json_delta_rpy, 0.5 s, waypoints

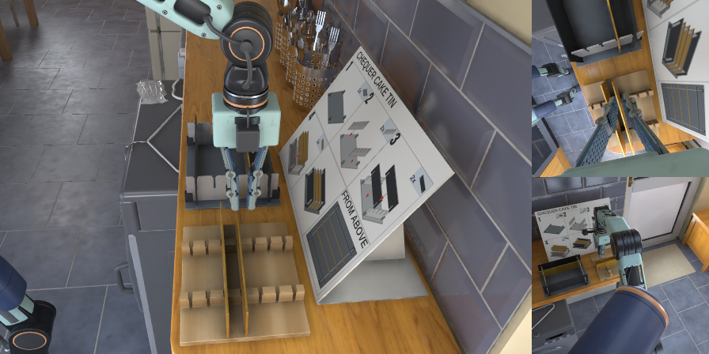R 609 -55 113, 0 1 -100, 100 0 0, 14. Base. Camera 551 -622 604, 13 78 -62, 99 -13 5

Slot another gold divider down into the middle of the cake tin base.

{"arm": {"position": {"x": -9.9, "y": -76.8, "z": -9.0}, "rotation": {"roll": -0.4, "pitch": -0.3, "yaw": 0.0}}, "base": {"forward": 0.0, "left": -0.2, "turn_left": 0.0}}
